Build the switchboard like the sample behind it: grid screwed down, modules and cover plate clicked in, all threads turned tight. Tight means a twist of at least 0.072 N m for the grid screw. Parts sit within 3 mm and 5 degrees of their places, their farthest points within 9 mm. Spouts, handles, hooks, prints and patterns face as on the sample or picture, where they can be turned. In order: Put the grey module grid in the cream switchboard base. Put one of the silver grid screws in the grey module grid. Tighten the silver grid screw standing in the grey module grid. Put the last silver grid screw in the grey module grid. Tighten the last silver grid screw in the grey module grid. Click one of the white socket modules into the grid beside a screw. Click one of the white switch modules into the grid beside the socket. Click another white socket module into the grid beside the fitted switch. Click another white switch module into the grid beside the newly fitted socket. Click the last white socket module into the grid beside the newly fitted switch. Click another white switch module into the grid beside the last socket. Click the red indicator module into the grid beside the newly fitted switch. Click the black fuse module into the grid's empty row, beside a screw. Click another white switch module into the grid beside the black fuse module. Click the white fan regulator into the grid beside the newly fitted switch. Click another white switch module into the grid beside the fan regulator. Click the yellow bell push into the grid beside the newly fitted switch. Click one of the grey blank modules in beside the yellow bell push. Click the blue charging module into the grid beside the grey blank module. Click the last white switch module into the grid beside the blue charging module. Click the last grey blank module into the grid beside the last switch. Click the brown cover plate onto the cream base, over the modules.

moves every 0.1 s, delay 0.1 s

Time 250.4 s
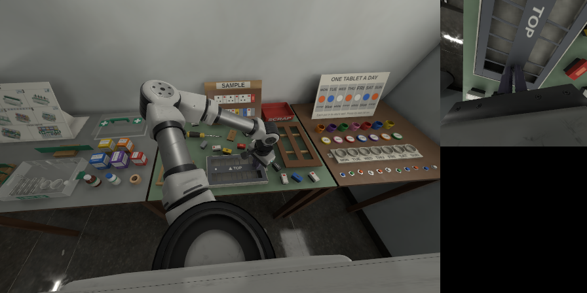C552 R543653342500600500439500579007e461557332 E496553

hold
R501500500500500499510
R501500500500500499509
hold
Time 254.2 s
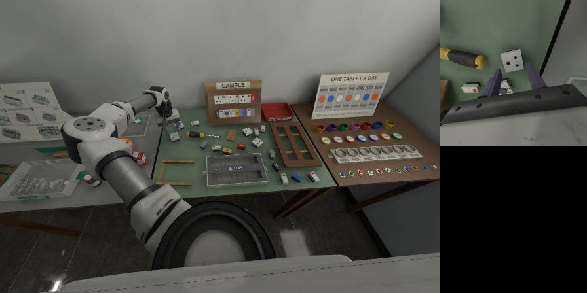C552 R434648393500600500409500458051e428563306 E496553

R502511496
R502518496e500505502
R501520498
R500514499
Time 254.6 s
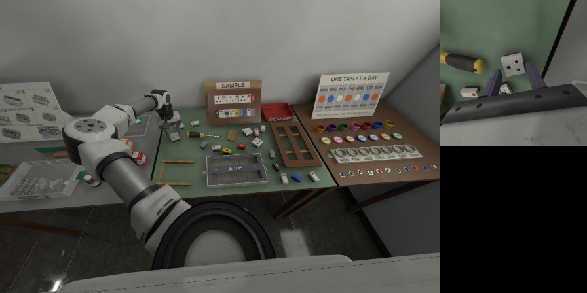C552 R434654392500600500409500458051e427565307 E496553

R500506500500500500460
R500501500500500500460
R500500500500500500460
hold
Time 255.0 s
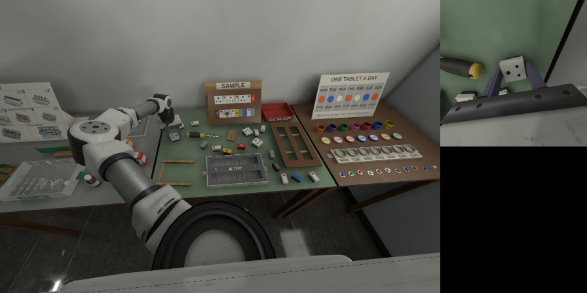C552 R434656392500600500409500458051e427566307 E496553

R500500500500500500490
R500500500500500500490
R500499500500500500490
R500493500
R500485500
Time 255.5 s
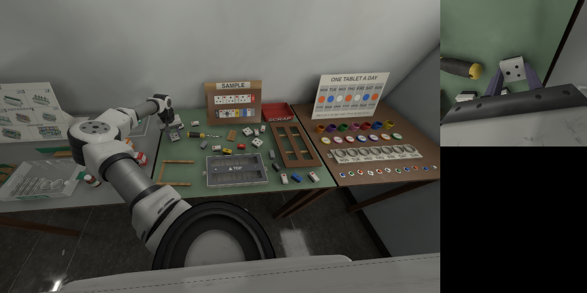C552 R434656392500600500409500458044e427566307 E496553

R502473499499499500500
R506464496499497500500
R516469487500490500500
R528481478500483500500
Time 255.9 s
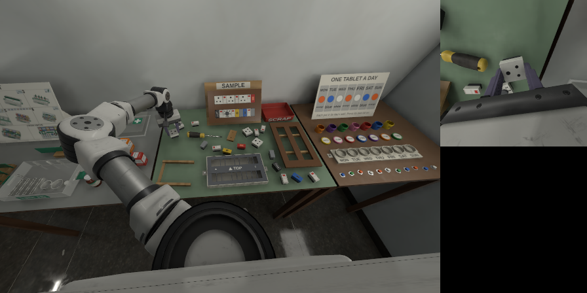C552 R436644390500600500411500454044e427557303 E496553

R541492470500476500500
R549498463500471500500
R553500460500469500500e497485487
R554500459499468500500e494499489
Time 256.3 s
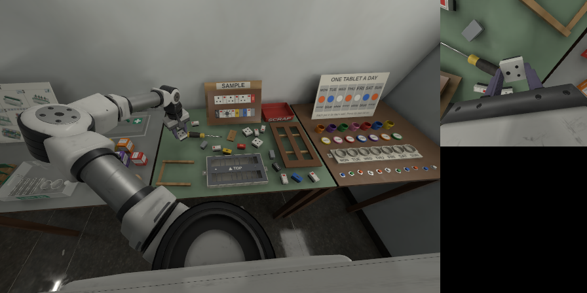C552 R452641379500600501430500429044e426549299 E496553

R554501460499468499500e495503493
R554501461500468499500e496506497
R553500462500468500500e501500502
R550501463500470500500e501507506
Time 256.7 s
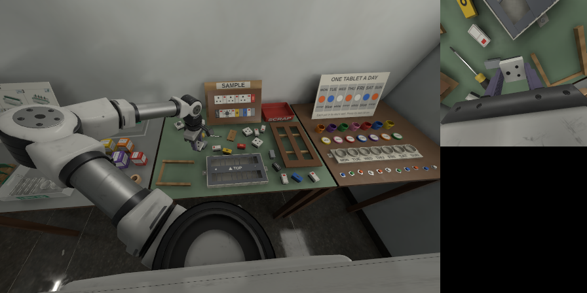C552 R475640362500600500470500405044e424548295 E496553

R540504470500476500500e502510509
R528508479500483500500
R515509489500490500500
R506507496
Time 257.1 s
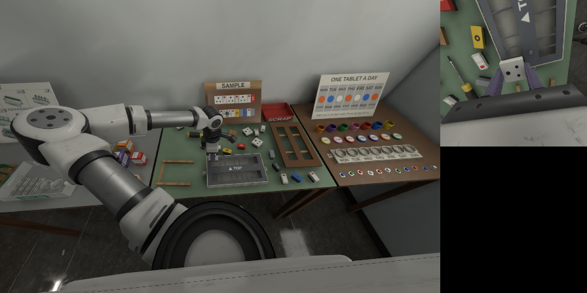C552 R493643348499600500507500400044e426551300 E496553

hold
hold
hold
hold
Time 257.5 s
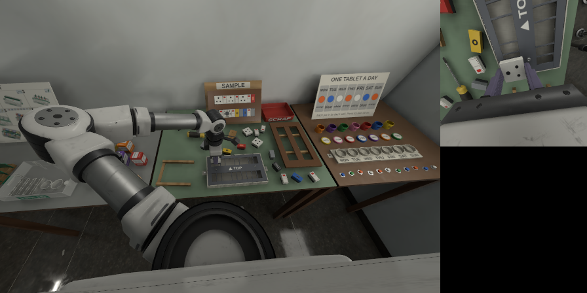C552 R494644348500600500508500400044e426551300 E496553

hold
R500503500
R501506500
R501510500
R500513500
R500511500
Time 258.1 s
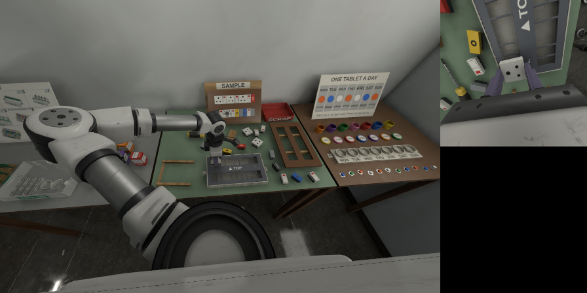C552 R494647348500600500508500400044e426553301 E496553

R500507500
R500503500
hold
hold
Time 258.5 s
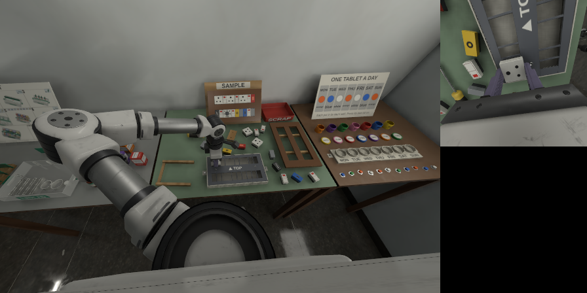C552 R494650348500600500508500400044e426555302 E496553

R500502500
R500505500
R500509500
R500511500
